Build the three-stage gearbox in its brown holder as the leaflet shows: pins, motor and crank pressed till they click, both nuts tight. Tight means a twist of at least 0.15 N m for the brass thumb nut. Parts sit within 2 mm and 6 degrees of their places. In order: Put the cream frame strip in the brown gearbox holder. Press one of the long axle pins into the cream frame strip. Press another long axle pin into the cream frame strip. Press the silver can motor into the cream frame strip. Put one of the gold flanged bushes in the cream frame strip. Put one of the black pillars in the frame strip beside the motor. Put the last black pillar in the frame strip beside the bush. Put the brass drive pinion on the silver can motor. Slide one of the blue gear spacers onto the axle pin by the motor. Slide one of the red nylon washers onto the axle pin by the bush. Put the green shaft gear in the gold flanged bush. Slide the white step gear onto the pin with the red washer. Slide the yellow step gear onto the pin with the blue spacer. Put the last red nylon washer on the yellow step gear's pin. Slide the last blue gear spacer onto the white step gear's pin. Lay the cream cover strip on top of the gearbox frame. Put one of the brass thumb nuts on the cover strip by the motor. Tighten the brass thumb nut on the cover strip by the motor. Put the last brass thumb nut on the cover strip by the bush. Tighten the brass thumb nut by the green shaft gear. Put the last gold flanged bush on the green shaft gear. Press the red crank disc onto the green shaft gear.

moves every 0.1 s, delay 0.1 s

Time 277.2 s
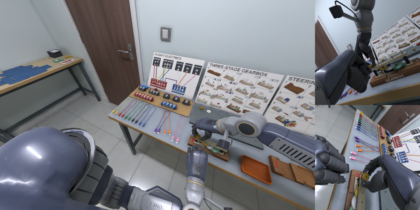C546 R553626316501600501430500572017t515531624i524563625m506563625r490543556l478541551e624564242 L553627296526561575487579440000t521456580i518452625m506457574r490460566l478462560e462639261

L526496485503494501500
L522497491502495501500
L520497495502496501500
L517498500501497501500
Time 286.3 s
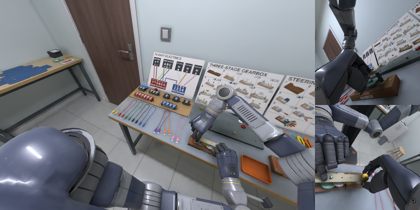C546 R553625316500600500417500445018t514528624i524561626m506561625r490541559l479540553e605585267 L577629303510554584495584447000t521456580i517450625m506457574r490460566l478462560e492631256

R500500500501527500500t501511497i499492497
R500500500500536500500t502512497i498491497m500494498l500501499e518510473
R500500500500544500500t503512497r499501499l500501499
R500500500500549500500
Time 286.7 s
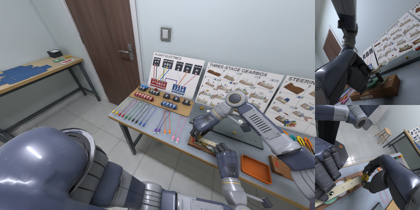C546 R553626316501600500400501492017t513529624i524560626m507561625r490542557l478541551e612590256 L577629303510554584495584446000t521456580i517450625m506457574r490460566l478462560e492631257

R500500500500551500500t504512497m499494497r499501499e516513461
R500500500500551500500
R500500500501551500500
R500500499501550500500e501513481
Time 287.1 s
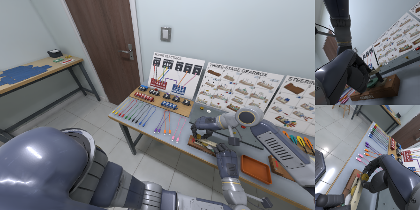C546 R553626317500600500422501563017t514528624i524560626m506561625r490542556l478542551e617594242 L577629303510554584495584447000t521456580i517450625m506457574r490460566l478462560e492631257

R500500499500549500500e494518492
R500500500500549500500 Li500504498
R500500500500551499500
R500500499500551499500e484505529
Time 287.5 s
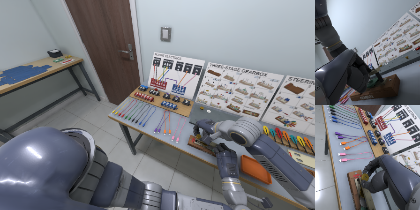C546 R553626317500600500476500597017t515529624i524560626m506561625r490542556l478542551e615600240 L577629303510554584495584447000t521456580i517450625m506457574r490460566l478462560e492631257

R499500499500546499500e484498534 Li500503499
R499500499500539499500
R499500499500529500500
R499500499500521500500e487500518 Li500504498
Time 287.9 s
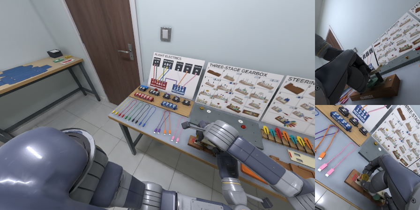C546 R553626316500600500543500591017t515529624i524560626m506561625r490542556l478542551e606601255 L577630303510554584495584446000t521456580i517449625m506457574r490460566l478462560e492631256

R499500499500511499500
hold
hold
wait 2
R500500500499493500500t501506499i499495499m500498499
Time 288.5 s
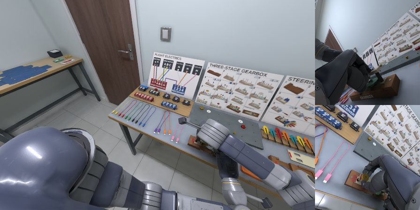C546 R553626316500600500551500586017t515529624i524560626m506561625r490542556l478542551e604601258 L577630303510554584495584446000t521456580i517449625m506457574r490460566l478462560e492631257

R500500500499484500500t501500500i500500501m500499500
R500500500500474500500t500499500i500502500m500502500
R499500500500466501500t499498499i500503499m500503500e521496471
R499500500500458501500t499497500i500503499m500505500 Li501505498
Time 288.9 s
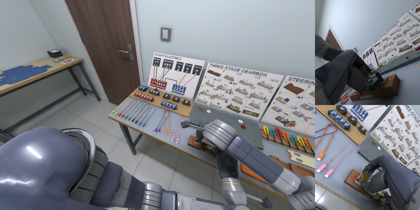C546 R553626317500600499524501597020t516526625i524562627m506561625r490542556l478542551e611600250 L577630303510554584495584446000t521456580i517449625m506457574r490460566l478462560e492631257

R499500499500452500500t499495500i500509499m500507500r500499502l500499501
R499499500501450500500t500497500i499507499r501497503l501497503
R499499501501450501500t500499500i499504499r500498506l501498505
R499499501500451501500t500501500r500499504
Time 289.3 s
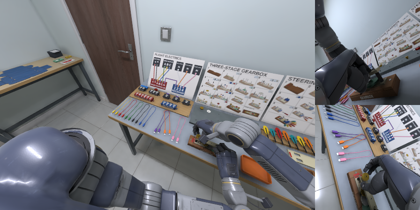C546 R553626317501600499455501589032t515523624i524570625m506568625r490540558l478540553e617596240 L577629303510554584495584447000t521456580i517449625m506457574r490460566l478462560e492631257

R499499501500451501500i500499500r500500503l500500502
R499499500500450501500t500501500r500500502l500500502
R499499500500449501500r500500502
R499499500500448500500r500500502e487486537
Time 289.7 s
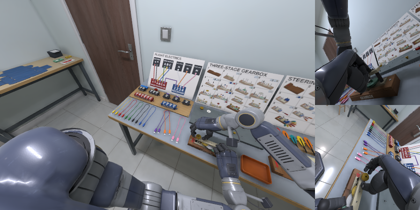C546 R553626317501600500407501536031t515524624i523569625m506569625r490540563l478539556e615593248 L576629303510554584495584447000t521456580i517449625m506457574r490460566l478462560e492631257

R498499500500449500500r500500502l500500502
R498499500500454500500r500500502
R498500500500460500500r500500502e481485532
R499500499500468500500l501500501
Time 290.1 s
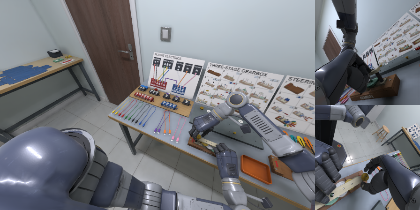C546 R553626316500600500406500465030t515524624i524569625m506569625r490540565l478539559e607587264 L577629303510554584495584447000t521456580i517449625m506457574r490460566l478462560e492631256

R500500499500477500500
R500500500500487500500
hold
Li500504498
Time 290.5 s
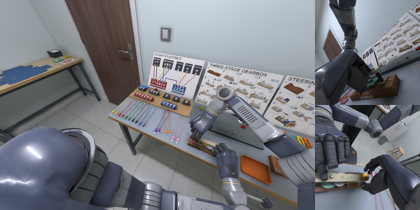C546 R553626316500600500421500439030t515524624i524569625m506569625r490540566l479539559e604585268 L577630303510554584495584447000t521456580i517449625m506457574r490460566l478462560e492631256

hold
Rt500503500i500499500m500499500
Rt500505500i500496500m500496500
Rt500505500
Rt500505500i500496500m500496500
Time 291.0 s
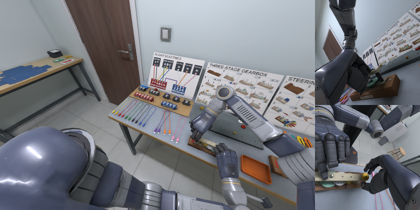C546 R553626316500600500420500439025t515527624i524567625m506567625r490540566l479539559e604585268 L577630303510554584495584447000t521456580i517449625m506457574r490460566l478462560e492631257

Rt500504500i500496500m500496500
Rt500499500i500496500m500496500
R499500499t500499500i500501500m500496500
Rt500504499i500499500m501500500
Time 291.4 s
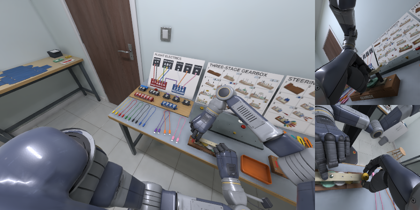C546 R553626316500600500420500440020t515528625i524564625m506563625r490540566l479539559e604585268 L577630303510554584495584447000t521456580i517449625m506457574r490460566l478462560e492631257

Rt501510498i500498499m500500499r500501499l500500499
Rt501511497i500496499m500499499r500500497l500500497
Rt501508498i499497499
Rt501508498i499497499m500497499r500500497
Ri499496499r500500497l501501498
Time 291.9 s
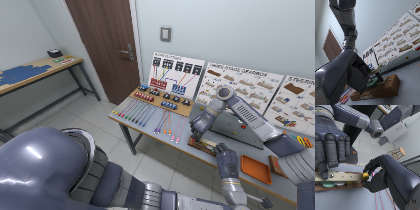C546 R553626316500600500420500440018t515530624i524564625m506563625r490540563l479539557e604585268 L577630303510554584495584447000t521456580i517449625m506457574r490460566l478462560e492631256

Rl501501498
Rm500497499r500500497l501501498
Rt501509498r500500497l500500498
R499499499500506500500l500500498
R498499499500514500500r500501497l500500498
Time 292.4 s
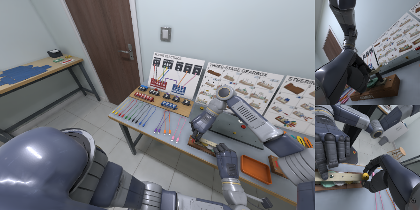C546 R553626316500600500418500442018t515530624i524563625m506563625r490540559l479540553e604585267 L577629303510554584495584446000t521456580i517449625m506457574r490460566l478462560e492631256

R498500499500524500500m500497499l500501498e513507483
R499500500500532500500t502511497m500496499
R499500500500541500500t502512497i499496499r499501499
R499500500500547500500l500501499e520513462
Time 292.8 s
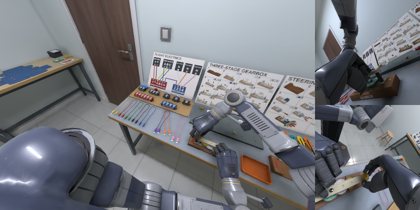C546 R553626316501600500401501485018t514530624i524563625m506563625r490541557l479541551e611590257 L576629303510554584495584447000t521456580i517449625m506457574r490460566l478462560e492631256

R499500500500550500500r499501499
R499500500500551500500
R499500500500551500500
R499500500500550500500e504511478
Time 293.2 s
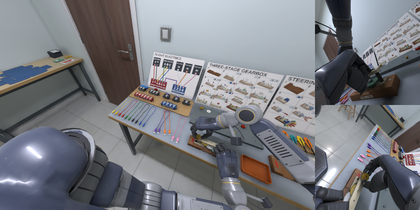C546 R553626317501600499418501557018t515531624i523563625m506563625r490542556l478542551e617594243 L576629303510554584495584447000t521456580i517449625m506457574r490460566l478462560e492631257

R499500500500549500500e497516488
R499500500500549500500
R499500500500550500500
R499500500500551499500
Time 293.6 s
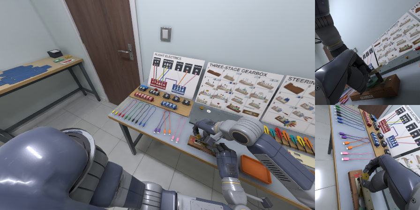C546 R553626316500600500478500597018t514531624i523563625m506563625r490542556l478542551e615599241 L576629303510554584495584447000t521456580i517449625m506457574r490460566l478462560e492631257

R500500501500548499500e484500534
R500500501500543499500
R500499500500534499500e482498531
R499499500499525499500
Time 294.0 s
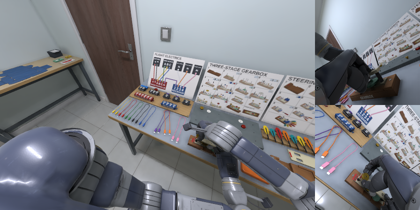C546 R553626316499600501539500592018t514531624i523563625m506563625r490542556l478542551e608600254 L577629303510554584495584447000t521456580i517449625m506457574r490460566l478462560e492631257

R499500500499516499500
hold
hold
R500499500499499499500t503510497m500495498r500501500
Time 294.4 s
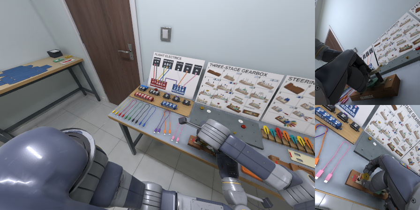C546 R553626316500600500551500586018t514531624i523564625m506563625r490542556l478542551e604600258 L577629303510554584495584447000t521456580i517449625m506457574r490460566l478462560e492631257

R500500500499492499500t502505499i500498499m500498499
R500500500500484500500t499500500i500501500m500501500r500499500
R500500500500475500500t499499500i500502500m500502500r500499500e518496477
R500500500500466500500t499498500i500503500m500504500
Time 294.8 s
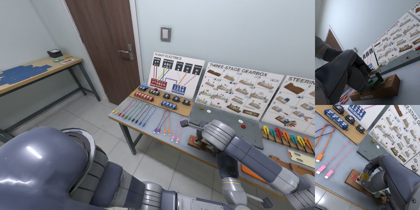C546 R553626316500600500531500595021t515529625i524565625m506564625r490541556l478542551e609600253 L577629303510554584495584447000t521456580i517449625m506457574r490460566l478462560e492631257

R500500500499458500500t499497500i500504500m500504500
R499500500500452500500t500496499m500504500r500499502l500499502
R499499500500451501500r500499506l500499503e516489476
R499499500500452501500t501498500i500501500l501498506e514482487
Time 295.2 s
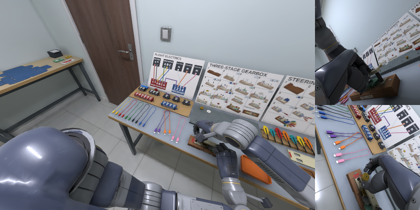C546 R553626316501600499464501593028t514525624i524569625m506569625r490540558l478541552e617596241 L576630303510554584495584447000t521456580i517449625m506457574r490460566l478462560e492631257

R499500500500453501500m500501500l500499504
R499500500500453501500r500500502
R499499500500452501500r500500502l500500502
R499499500500450500500r500500502
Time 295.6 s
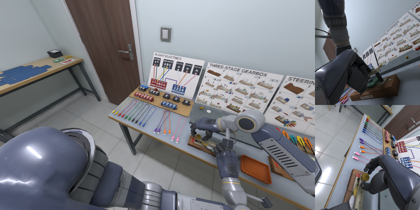C546 R553626316501600500412501548030t515524624i524569625m506569625r490540563l478540556e617592244 L576629303510554584495584447000t521456580i517449625m506457574r490460566l478462560e492631257

R498500500500449500500r500500502e487490535
R498500500500448500500r500500502l501500502e484483540
R499499500500452500500r500500502e483480538
R499499499500458500500
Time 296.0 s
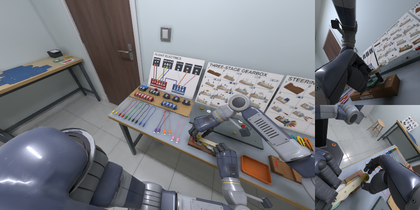C546 R553626316500600500403500475030t515524624i524569625m506569625r490540565l479540559e611585260 L576629303510554584495584447000t521456580i517449625m506457574r490460566l478462560e492631256

R499500499500467500500
R499500500500476500500
R500500500500486500500e491492513
R500500500500494500500
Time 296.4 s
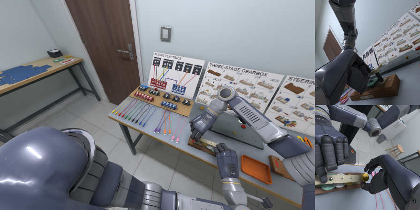C546 R553626316500600500420500441030t515524624i524569625m506569625r490540566l479540559e605582268 L577629303510554584495584447000t521456580i517449625m506457574r490460566l478462560e492631256

Li500504499
hold
Rt500501500
Rt500506500i500496500m500495500 Li501507497
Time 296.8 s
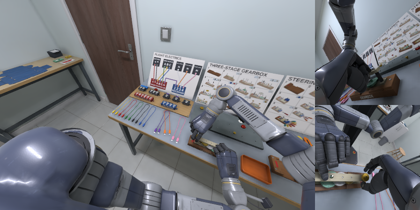C546 R553626316499600500420500439030t515524624i524569625m506569625r490540566l479540559e605582268 L576630303510554584494584446000t521456580i516448626m506457574r490460566l478462560e492631256

hold
Rt500505500i500496500 Li501507497
Rt500500499i500495500m500495500
Rm500495500 Li501508497
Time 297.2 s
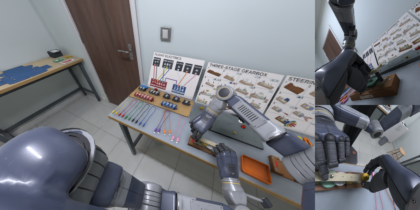C546 R553626316500600500420500440021t515528625i524565625m506565625r490540566l479540559e605582268 L576630303510554584494584446000t521456580i516447626m506457574r490460566l478462560e492631256

Rt500499500i500495500m500495500 Li502509497
Rt500502500i500499500m500500499 Li502510497
Rt501507499i500499499m500499499r500500499l500500499 Li502511496
Rt501512497i499497498m500497498r500500497l500500497
Li501511496
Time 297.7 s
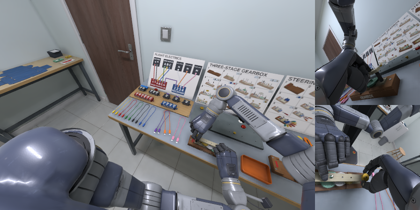C546 R553626316500600500420500440019t515529624i524562625m506563625r490540565l479540558e605582268 L576630303510554584495584446000t521456580i517448625m506457574r490460566l478462560e492631256

Rt500508498i499496499r500500497 Li502512496
Rr500500497l501501498 Li502512496
Rl501501498
Rr500500497l501501498
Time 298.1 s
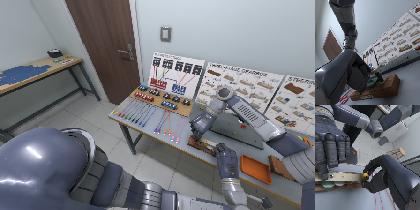C546 R553626316500600500420500440018t515529624i523562625m506562625r490540561l479541555e605582268 L576629303510554584495584447000t521456580i517449626m506457574r490460566l478462560e492631256

Rr500501497l500500498 Li502513495
R499499500500505499500 Li502514495
R499499500500512499500r500501498l500500498 Li503514494
R499499500500521500500 Li503515494
R499499500500531500500e517509476 Li503515494
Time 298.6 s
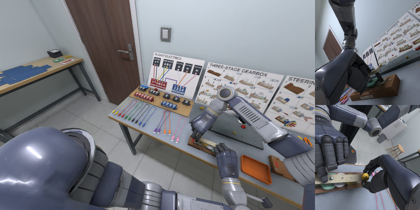C546 R553626316500600500413500450018t515529624i524562625m506562625r490541558l479541553e608584265 L576629303510554584495584447000t521456580i518450625m506457574r490460566l478462560e492631256

R499500500500539500500r500501499l500501499
R500500500500546500500e521511463 Li497515494
R500499500501550500500
R500500500501551500500e518505462 Li496514494
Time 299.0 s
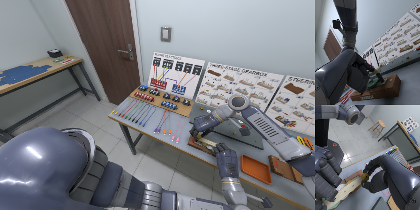C546 R553626317501600500400501509018t514529624i524562625m506562625r490542557l478542552e616588250 L577629303510554584495584447000t521456580i521452625m506457574r490460566l478462560e492631257

R500500500500550500500 Li501512495
R500499500500547500500t502509498m500495499r499501499e507504478
R500499500500545500500t502510497i499494498m500494498 Li503513495
R500500500500545500500l500500499
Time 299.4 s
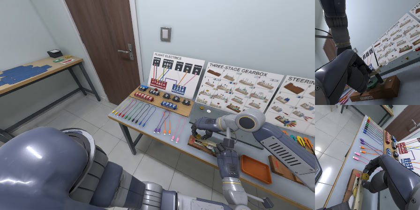C546 R553626317501600500432501573018t515530624i524563625m506563625r490542557l478542552e620589240 L577629303510554584495584447000t521456580i517453624m506457574r490460566l478462560e492631257

R500500500500546500500
R500500500500547500500 Li502511495
R500499500500548500500
R500499500500545499500
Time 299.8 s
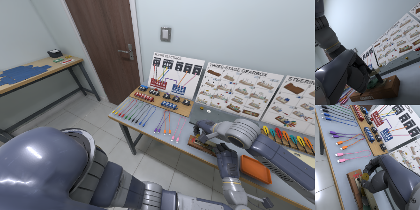C546 R553626316500600499494501600017t515530624i524562625m507562625r489543556l478542551e616592247 L577629303510554584495584447000t521456580i520453624m506457574r490460566l478462560e492631257

R500499500500539499500e479503535 Li497511495
R500499500500531500500
R500499500500522500500
R499499500500512499500t501507499i499496500m499497499
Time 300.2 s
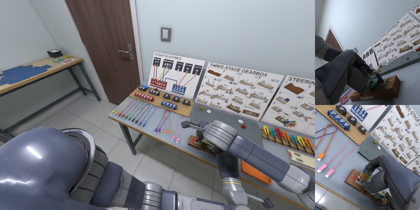C546 R553626316499600500545501589018t515529624i524562625m507562625r489543556l478542551e608594258 L577629303510554584495584447000t521457580i517454624m506457574r490460566l478462560e492631257

hold
Ri499497499
R500499500
hold
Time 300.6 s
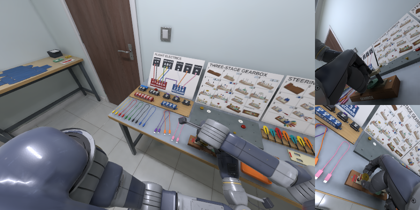C546 R553626316500600500551500586018t515529624i523562626m506562625r489543556l478542551e607594259 L577629303510554584495584447000t521457580i517454624m506457574r490460566l478462560e492631257

Rt501507498i500497499
R500499500500494500500t500503500i500499500m500499500 Li502511495
R500500500500486500500t500499500i500501500m500501500
R500500500500477500500t500498500i500502500m500502500e517494479
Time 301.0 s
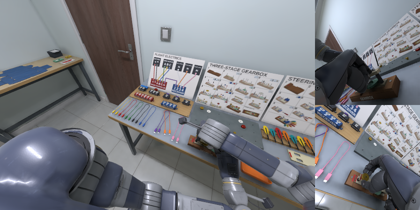C546 R553626317500600500545500589019t515528625i524563625m506562625r489543556l478542551e609594257 L577629303510554584495584447000t521457580i518454624m506457574r490460566l478462560e492631257

R499500500500468500500t499497500i500503500m500504500 Li500509496
R499500499500459500500t499496500i500504500m500505500
R499500499500452500500i500505500m500505500r500499502l500499503
R499499500500451501500t500499500m500504500r501497504e520478473 Li501509496
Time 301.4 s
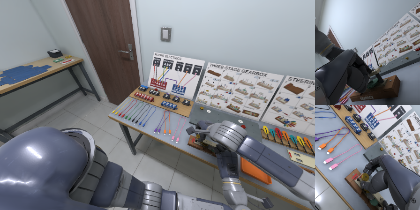C546 R553626316501600499495501600027t515525625i524566625m506566625r489543556l478542551e618591244 L577629303510554584495584447000t521456580i517452625m506457574r490460566l478462560e492631257

R498499500500453501500r500498506l501498506e519457486
R498499500500455501500r500499503l501499504e513456496 Li501511495
R499499501500457501500r500500502l500500503e503479504 Li502511495
R499499501500458501500r500500502l500500502 Li502511495
